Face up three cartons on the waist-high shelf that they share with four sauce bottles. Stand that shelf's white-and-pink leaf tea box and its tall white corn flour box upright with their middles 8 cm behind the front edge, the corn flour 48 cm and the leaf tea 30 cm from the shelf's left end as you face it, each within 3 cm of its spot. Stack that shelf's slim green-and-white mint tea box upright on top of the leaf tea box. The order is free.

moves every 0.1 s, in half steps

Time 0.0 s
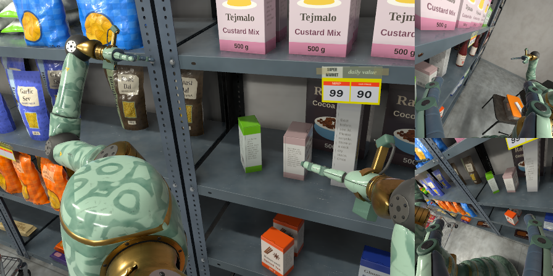C529 R540580361479535591593537507083t500451596i500549597e533618293 L457559458593515467473466410083t500550596i500451597e399607445

R499498497 L499498497
R499504497 L499504497
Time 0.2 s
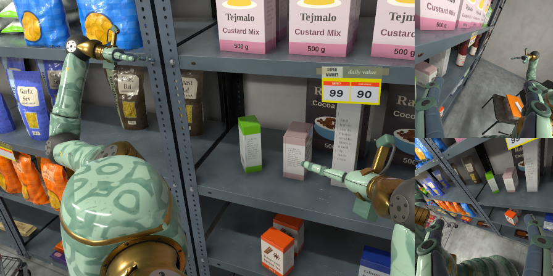C529 R540580361479535591593537507083t500451596i500549597e533618293 L457559458593515467473466410083t500550596i500451597e399607445

R499520497e499512487 L499518497e495514496
R499536497e499526480 L499534497e496530494
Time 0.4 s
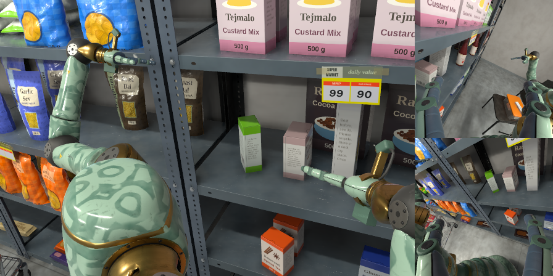C529 R540583361479535591592538507083t500450596i500549597e532619291 L457562458593515467473466410083t500550596i500451597e399608444

R499548497e498536482 L499546497e498542495
R498550499e496540483 L499550497e497546492
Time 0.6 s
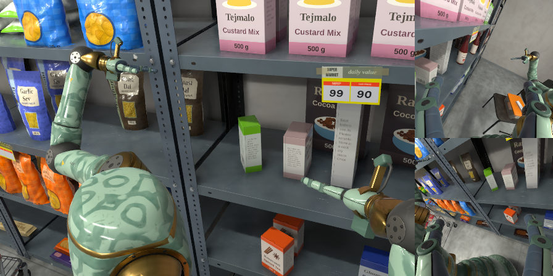C529 R540589361479535591593537507083t500450596i500549597e532623289 L457567458593515467473466410083t500550596i500451597e398612444

R499544497e499536487 L499544497e500540496
R497538497e502532490 L499538497e503538499
